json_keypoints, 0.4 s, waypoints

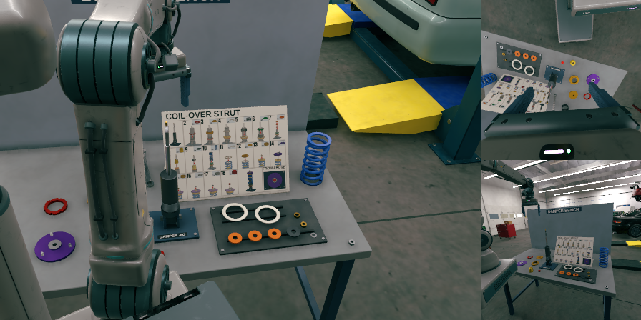R 383 -199 529, 0 0 -100, 0 100 0, 110. Base. Camera -413 118 1053, 65 -44 -62, -52 -85 6
{"arm": {"points": [382.7, -199.0, 649.1, 382.7, -264.1, 529.2, 382.6, -134.1, 529.1]}, "base": [0.0, 0.0, 0.000]}

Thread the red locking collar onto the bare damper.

{"arm": {"points": [384.4, -198.9, 649.1, 384.2, -264.0, 529.1, 384.0, -134.0, 529.0]}, "base": [106.8, 2.7, 0.049]}
